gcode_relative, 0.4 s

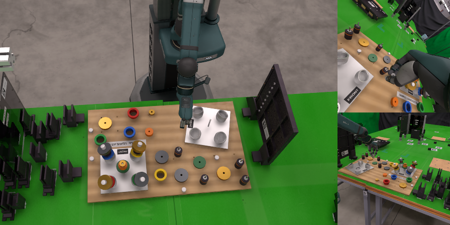R 544 -127 168, 2 -1 -100, 96 -28 2, 7, tips 16 33 124, 21 51 124, 4 59 126. Base. Camera 1157 -405 1448, -46 15 -88, 22 97 6

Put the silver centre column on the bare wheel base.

G91 G1 X-19.5 Y89.5 Z0.0 A0.3 B-0.1 C10.3 S0.0
